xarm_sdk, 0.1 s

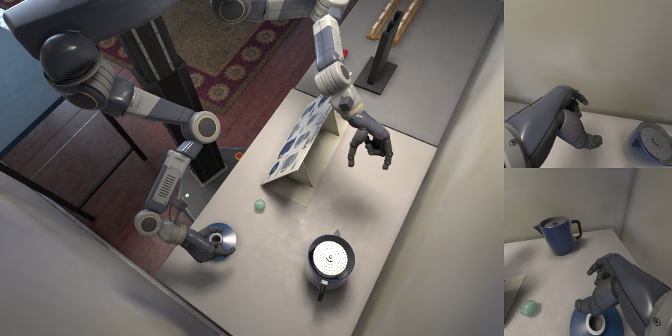R 460 -179 105, 7 66 -75, 99 -11 0, 37, tips 15 11 125, 15 82 125, 6 44 74, -10 40 66, -21 39 60. L 605 226 282, 43 -47 -77, -74 -67 0, 47, tips 15 -4 125, 15 -89 126, 6 -43 74, -10 -41 66, -21 -39 59. Base. Camera 761 -195 1028, -42 22 -88, 63 77 -11
right.set_servo_cartesian([459.8, -179.2, 105.3, -179.9, -41.2, 83.7])
right.set_gripper_position(326)
right.move_thumb(15.4, 11.4, 124.6)
right.move_index(15.1, 82.5, 125.2)
right.move_middle(5.8, 44.0, 73.7)
right.move_ring(-9.6, 40.1, 66.4)
right.move_little(-20.9, 39.0, 59.7)
left.set_servo_cartesian([604.5, 225.9, 281.8, -179.9, -39.8, -47.7])
left.set_gripper_position(414)
left.move_thumb(14.9, -4.4, 124.8)
left.move_index(15.0, -89.1, 125.8)
left.move_middle(6.4, -43.1, 74.3)
left.move_ring(-10.2, -40.5, 65.9)
left.move_little(-21.2, -39.1, 59.4)
base.move(0.0, 0.0, 0.0)

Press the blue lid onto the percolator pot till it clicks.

right.set_servo_cartesian([426.5, -197.5, 81.1, -179.4, -42.2, 86.4])
right.set_gripper_position(329)
right.move_thumb(15.4, 10.7, 124.7)
right.move_index(15.5, 82.8, 125.1)
right.move_middle(5.8, 44.0, 73.8)
right.move_little(-21.0, 38.6, 59.8)
left.set_servo_cartesian([604.5, 225.6, 282.0, -179.9, -39.8, -47.7])
left.set_gripper_position(412)
left.move_thumb(14.8, -4.5, 124.8)
left.move_index(14.8, -90.1, 125.8)
left.move_middle(6.5, -43.1, 73.6)
left.move_ring(-10.2, -40.8, 65.1)
left.move_little(-21.5, -38.9, 59.3)
base.move(0.1, 0.0, 0.0)
